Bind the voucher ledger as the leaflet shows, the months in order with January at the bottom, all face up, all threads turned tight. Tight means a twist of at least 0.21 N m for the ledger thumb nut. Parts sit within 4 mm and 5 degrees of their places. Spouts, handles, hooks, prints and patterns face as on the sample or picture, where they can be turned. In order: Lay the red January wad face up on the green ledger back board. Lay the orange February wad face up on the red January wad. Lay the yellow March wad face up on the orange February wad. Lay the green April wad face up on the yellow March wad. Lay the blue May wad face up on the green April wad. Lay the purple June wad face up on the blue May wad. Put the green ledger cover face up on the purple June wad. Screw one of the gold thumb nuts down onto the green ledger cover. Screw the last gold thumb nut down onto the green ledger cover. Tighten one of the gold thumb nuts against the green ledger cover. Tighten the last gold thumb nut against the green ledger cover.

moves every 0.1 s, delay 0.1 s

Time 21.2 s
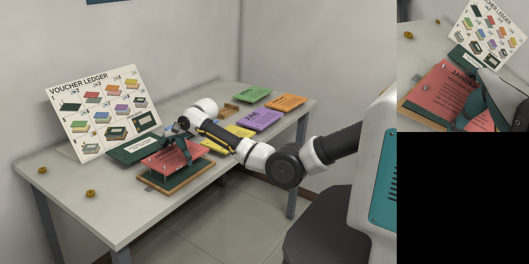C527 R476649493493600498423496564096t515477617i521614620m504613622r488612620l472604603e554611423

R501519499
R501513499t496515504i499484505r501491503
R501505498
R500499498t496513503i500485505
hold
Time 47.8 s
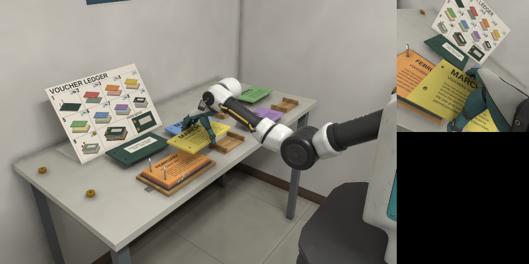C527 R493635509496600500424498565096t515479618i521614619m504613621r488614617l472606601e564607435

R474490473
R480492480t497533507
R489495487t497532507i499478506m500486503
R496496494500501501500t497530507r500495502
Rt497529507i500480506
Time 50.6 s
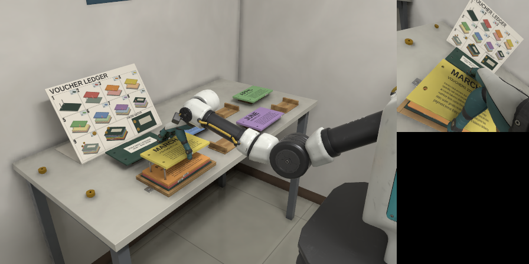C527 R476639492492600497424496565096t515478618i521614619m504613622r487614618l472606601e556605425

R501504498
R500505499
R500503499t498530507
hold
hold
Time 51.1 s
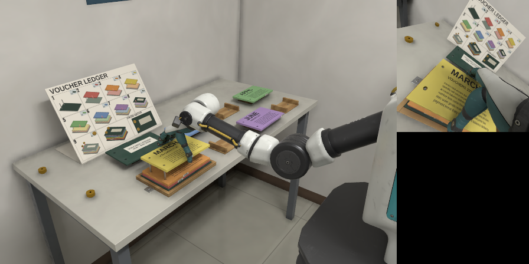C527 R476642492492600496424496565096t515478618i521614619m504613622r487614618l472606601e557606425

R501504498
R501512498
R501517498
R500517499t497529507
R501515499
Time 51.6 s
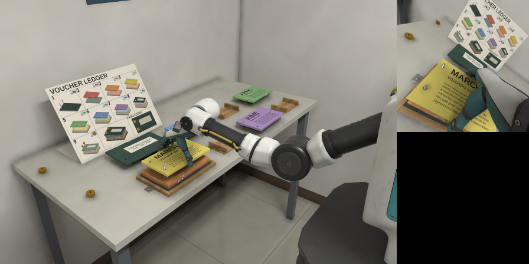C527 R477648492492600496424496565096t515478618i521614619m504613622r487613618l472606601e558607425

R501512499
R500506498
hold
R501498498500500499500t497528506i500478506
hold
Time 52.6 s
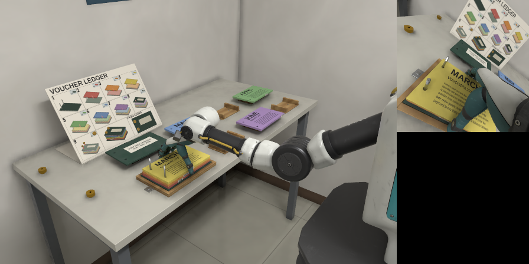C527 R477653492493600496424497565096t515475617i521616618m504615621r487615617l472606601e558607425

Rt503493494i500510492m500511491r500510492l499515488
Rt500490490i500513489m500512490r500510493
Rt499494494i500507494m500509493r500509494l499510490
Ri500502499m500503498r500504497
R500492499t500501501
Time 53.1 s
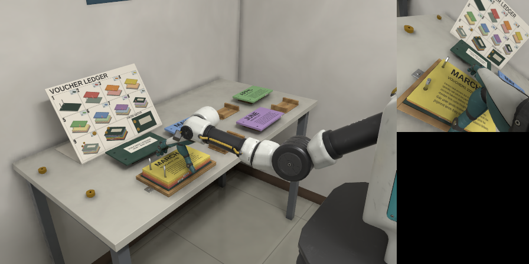C527 R477653492493600496424497565096t515466609i521627609m504627611r487627608l471619590e558607425

R500481499
R505471502
R513467507i500499500
R526472516
R538483524
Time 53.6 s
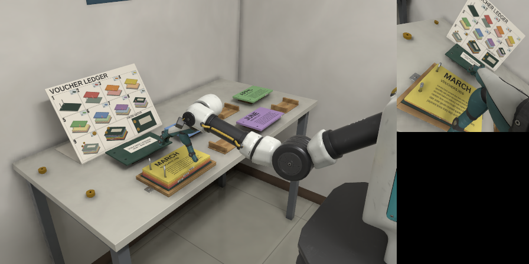C527 R482641495493600497424497565096t515467610i521626610m504627611r487627608l471620590e560608427

R546492530501499499500
R547494531
R546494530
R546495530500500499500
R546494530
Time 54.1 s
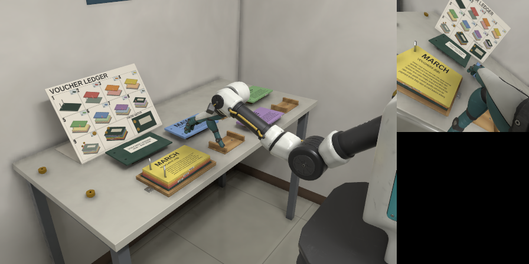C527 R506638511494600498423497564096t515467610i521626610m504627611r487627608l471620590e575614438

R547494530
R547494530501500499500
R547495530
R547494530
R547494531500499500500
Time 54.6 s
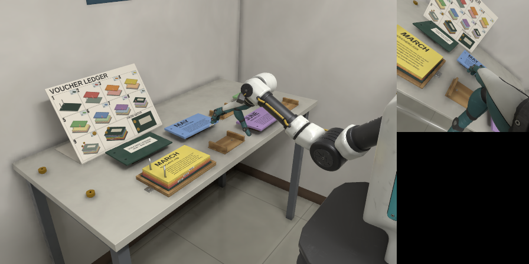C527 R532636527495600498423497564096t515467610i521626610m504627611r487627608l471620590e595614450

R547494531
R546494530501500499500
R547494530
R547495530
R546495529
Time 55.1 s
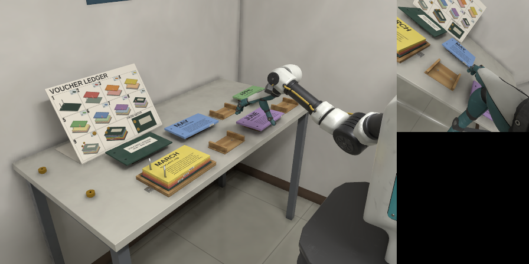C527 R557634543496600499423498563096t515467610i521626610m504627611r487627608l471620589e613607461

R544494528
R538494524501499499500
R528495518
R516496509
R507497502
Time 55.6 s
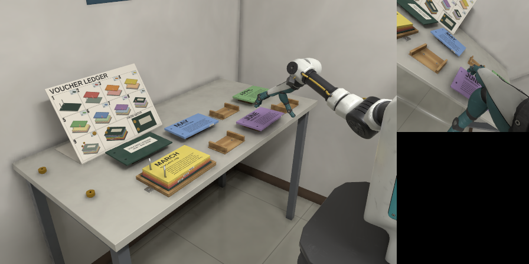C527 R574633554497600499422498563096t515467610i521626610m504627611r487627608l471620589e621599466

hold
hold
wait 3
R499498499
hold
R499498498
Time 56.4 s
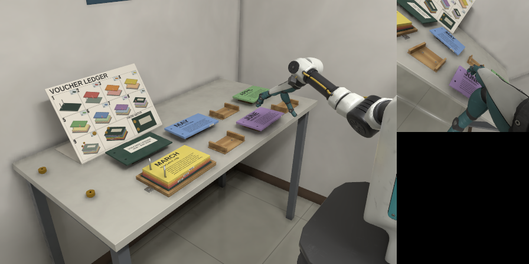C527 R574633555497600499422498563096t515467610i521626610m504627611r487627608l471620589e620599466

hold
hold
hold
B501499500
B506494500
B512487500
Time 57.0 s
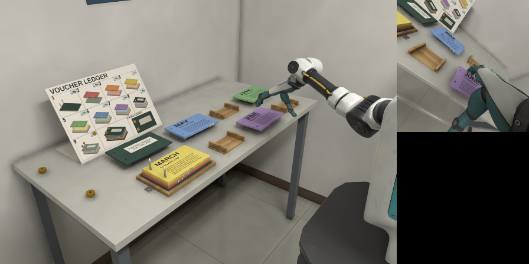C527 R574633555497600500422498563096t515467610i521626610m504627611r487627608l471620589e620599468

B519480500
B525473500
B530468501
B535463501
B539459500
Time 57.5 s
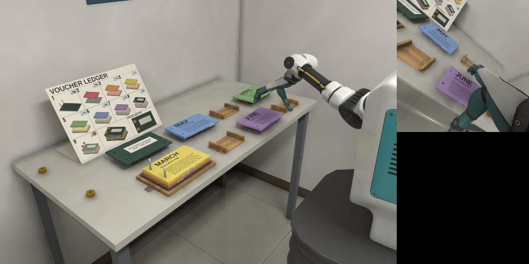C527 R573633573497600499422498563096t515467610i521626610m504627611r487627608l471621589e619599488

B542455500
B544453501
R500499499 B546451501
B548449500
B547450500
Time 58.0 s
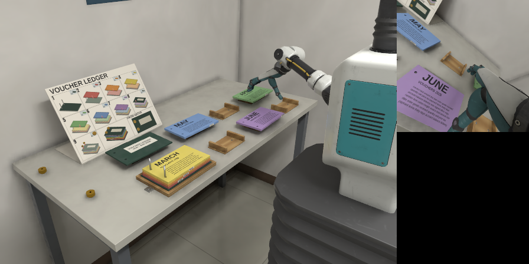C527 R571633608497600499422498562096t515467610i521626610m504627611r487627608l471621588e617599524

B547450501
B544453501
B542456500
B539459500
B534464501
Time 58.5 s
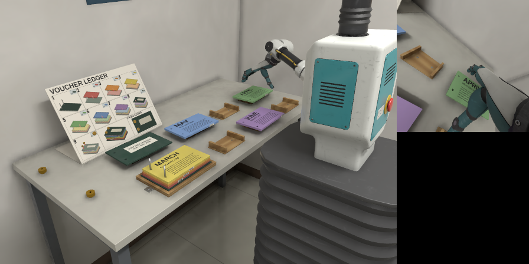C527 R569633647497600499422498562096t515467610i521626610m504627611r487627608l471621588e616599559

B528469501
B523475500
B518481500
B512487500
hold
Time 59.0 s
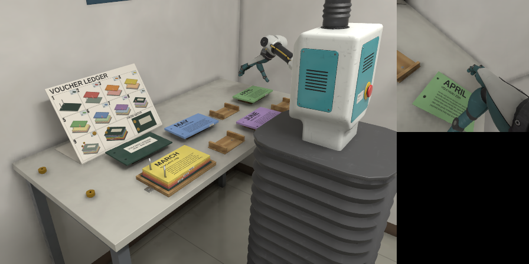C527 R568633664497600499422498562096t515467610i521626610m504627611r487627608l471621588e616599576

hold
hold
hold
hold
hold
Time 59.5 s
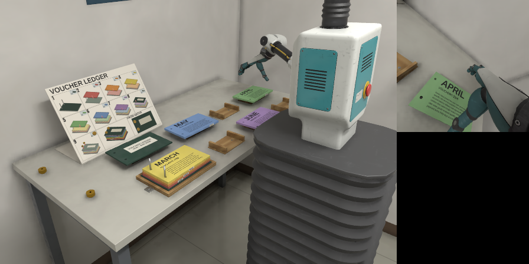C527 R568633663497600500422498562096t515467610i521626610m504627611r487627608l471621588e615599576

hold
hold
hold
R501506498
R501517498
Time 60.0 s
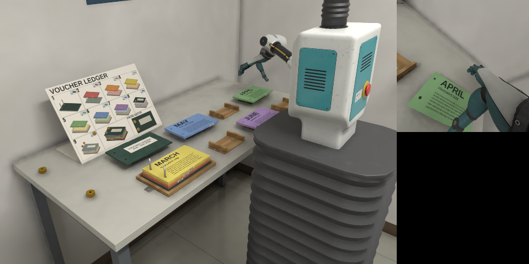C527 R568633664497600500422498562096t515467610i521626610m504627611r487627608l471621588e615599576

R501528498
R502533498500501501500
R502534497
R502530497
R501522498
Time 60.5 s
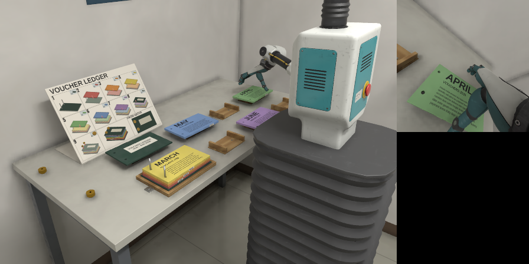C527 R569649664496600499422497563096t515467610i521626610m504627611r487627608l471621588e613603574

R500515499
R499507498
R500501498
hold
hold
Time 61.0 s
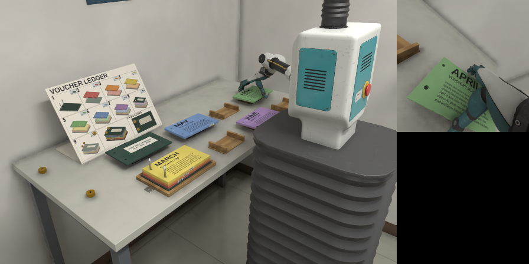C527 R569656664496600499422497563096t515467610i521626610m504627611r487627608l471621588e612603573

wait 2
Rt500503503i500496504m500494505r500495505l501494506
Rt500510507i500490508m500488509r500489509l501489510
Rt500512508i500489508m500488509r500488509l501489509
Ri500489508m500494504r500493504l500495504
Rt500499500i500499500m500499500r500499500
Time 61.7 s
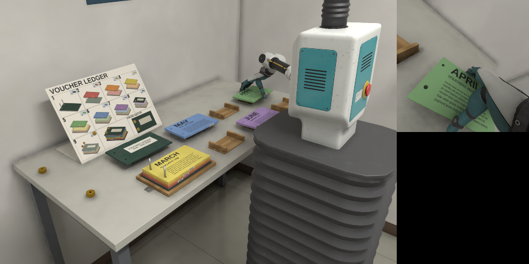C527 R569655664496600500422497563096t516474616i521618618m504617620r487617616l472608600e612603573

Rt500507503i499493502m500496500r500497501
Rt500523508i499485504m500491501r500496501
Rt502537511i499480506m500488502r500494502
R500497498
R500488498t501539508i500475508m500484505l500497502
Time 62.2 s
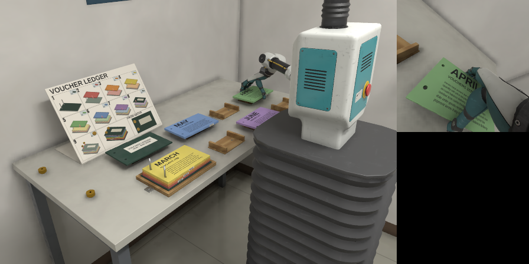C527 R569655664496600499422497563096t517479618i521615618m504615619r487615616l472608600e612603573

R498478496t499538507m500483505r501495502
R492468489t497537506
R484466478r501494502
R476473469
R471483463
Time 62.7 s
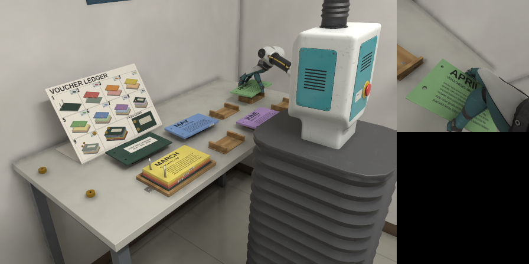C527 R563643657496600500422497563096t516479618i521614619m504613622r487614617l473604602e617607571

R468490461500501500500
R468490461
R468490461t498537507i500477506m501485502r500495502
R469490461499500500500
R469490461
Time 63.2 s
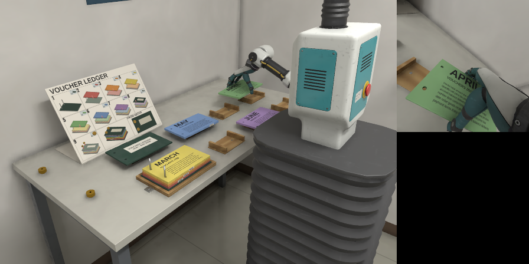C527 R546639637496600500423497564096t516479618i522614619m504613622r487614617l473604602e611617562

R469490462500501500500t498535507m501486502r500493503
R468490461
R468490461t497533507i499478506
R469490462t497532507i499479506m500486502r500492503
R472491465t497531507i499480506m500487502
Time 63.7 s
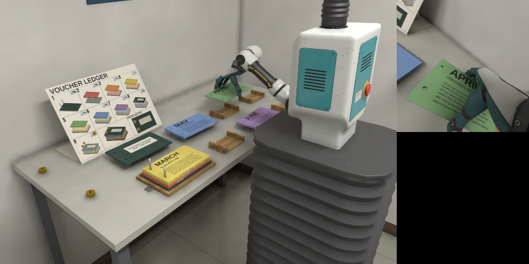C527 R529635618496600500424497565096t515478618i521614619m504614622r487614618l473604602e594624549

R478493472t497529507i500481506
R484494480500501499500t497528506m501488502r501492503
R492496489t497526506i500482505
R498497496500500500500t497525506i500483505
Rr500491503
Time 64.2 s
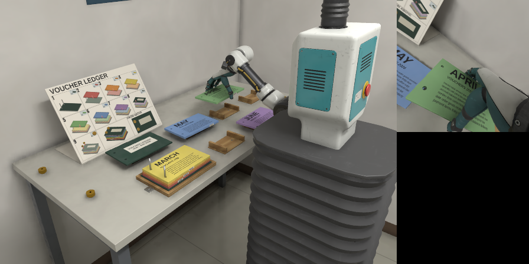C527 R521633610497600500424498565096t515479618i522615619m505614622r488614618l473604602e585626542

hold
Rt497527506i499481506m500488502r500490503
B499501500
B498506500
B495512500
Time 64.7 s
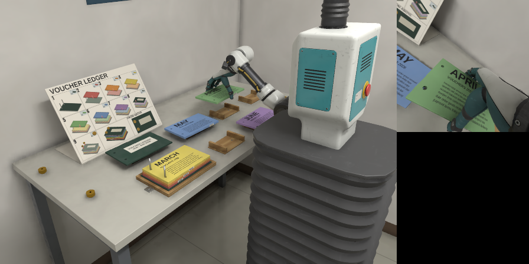C527 R521633610496600499424498565096t515479618i521615619m504614622r487614618l473604602e585626541

B493519500
Rt496526506 B490525500
B488531499
B486536499
B484541500
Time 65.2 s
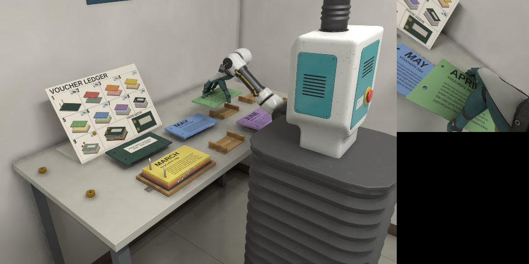C527 R515633592497600500424498565096t515479618i521615619m504614622r487614618l473604602e579626526

B483545500
Rt496525506i500482506 B481549499
B480552499
B479554500
B478556500
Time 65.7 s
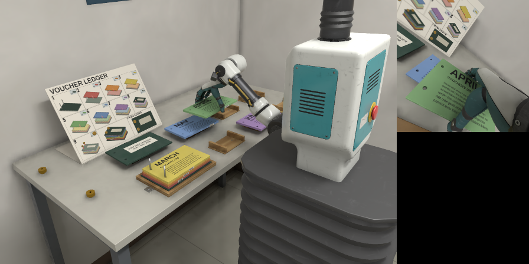C527 R506633564497600500424498565096t515479618i521615619m504614622r487614618l473604602e570626499

Rt496523506 B478557499
B478557499
B478556499
Rt495522506i500484505m501489502 B478555500
Rt495521505 B479554500
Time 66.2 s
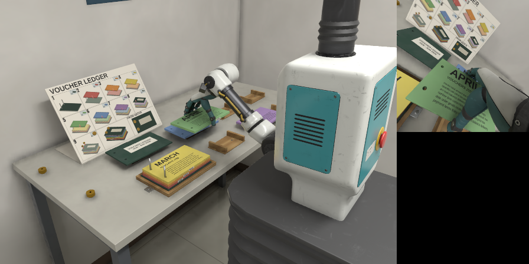C527 R496633536497600500425498566096t515478618i521615619m504614622r487614618l473604602e560626468

Rt496520505 B481551499
Ri500485505m500490502 B482548499
B483543500
B485538500
B487533499
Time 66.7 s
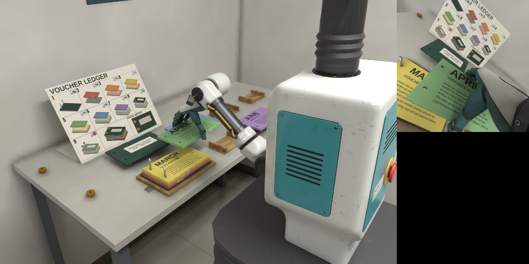C527 R487633511497600500425498566096t515478618i521615619m504614622r487614618l473604602e551625443

B489528499
Ri500484505m501489502r501489504 B492522500
B494515500
B496509500
Rt497520505m500489502r501488504
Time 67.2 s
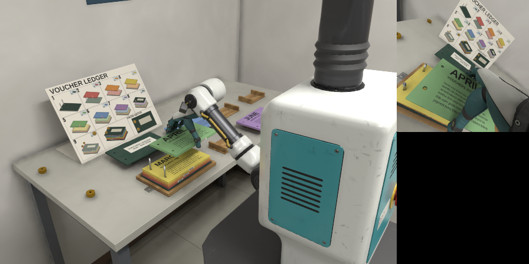C527 R484633500497600500425498566096t515478618i521615619m504614622r487614618l473604602e547625432

hold
hold
Rt497521505i500483505r500487504
R499496497500500500500
hold
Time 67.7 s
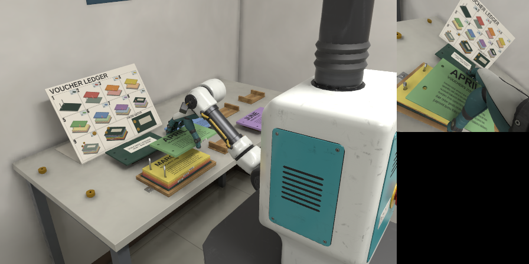C527 R484633500496600499425498566096t516479618i521615619m504614622r487613619l473604602e547625432

R500497498t496523506i500482506m500488502r501486504
Rt496524506i500481506m500487502
Rt496525506
Rt496524506m501488502
Rt495523506i500482505r501487504
R497499495
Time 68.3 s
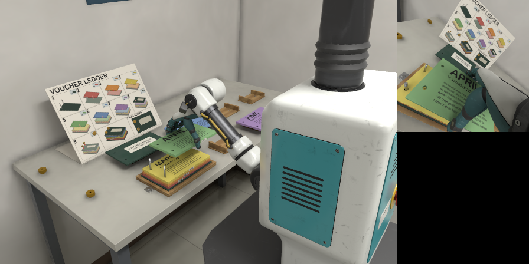C527 R484633500496600499425498566096t516478618i521614619m504613622r487613619l473604602e547625432

R493502490
R489505485501499501500t495522506i500484505m500489502
R485507481
R487508483501499501500
R492508489t495521506m500490502
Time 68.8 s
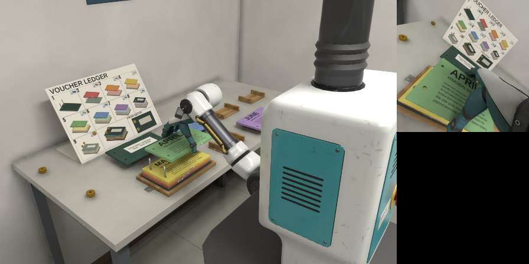C527 R478636494495600500424496565096t515477618i521614619m504613622r487613619l473604602e542627424

R497505495
R499501498
Rt495520506i500486505
Rt495519505
Rm501491501
